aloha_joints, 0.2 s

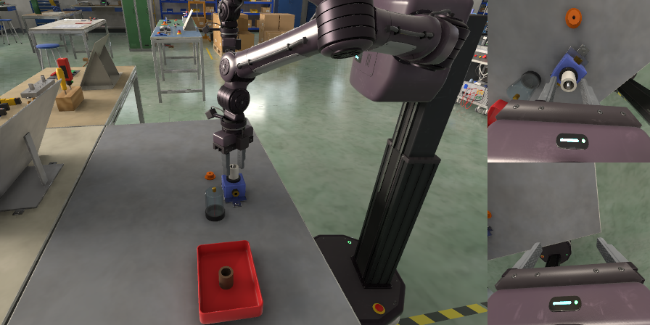R joints -56 143 55 83 -81 28 130, 553 -269 1125, 0 0 -100, 0 -100 0, 110. L joints 102 32 -122 87 -65 12 98, 530 190 951, 0 0 -100, -73 -68 0, 46. Torso joints 804. Camera 523 923 1400, -3 -86 -51, -100 2 2
[1.786, 0.553, -2.133, 1.526, -1.132, 0.201, 1.718, 0.42, -0.982, 2.494, 0.967, 1.448, -1.408, 0.481, 2.269, 1.00, 0.804]

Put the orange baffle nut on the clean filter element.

[1.821, 0.558, -2.131, 1.543, -1.152, 0.221, 1.725, 0.42, -0.983, 2.493, 0.967, 1.450, -1.406, 0.479, 2.271, 1.00, 0.805]
